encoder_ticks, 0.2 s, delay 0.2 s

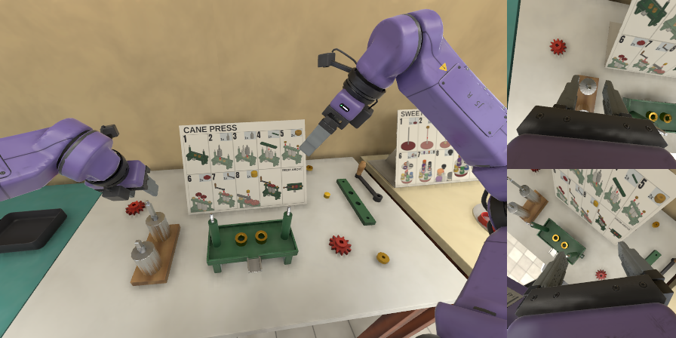R joints 125 69 98 102 70 123 -39, 467 -295 322, 36 28 -89, 60 -80 0, 94. L joints 141 36 56 104 87 71 27, 560 115 202, 49 -12 -86, -25 -97 0, 45. Torso joints 569. Base. Camera 132 -28 539, 75 -26 -60, -33 -95 0
3469,2835,3160,3205,2842,3442,1606,94,3648,2453,2691,3231,3038,2856,2351,45,569,0,0,2048

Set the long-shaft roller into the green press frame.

3469,2835,3160,3205,2842,3442,1606,94,3605,2458,2670,3263,3001,2800,2412,20,569,0,0,2048
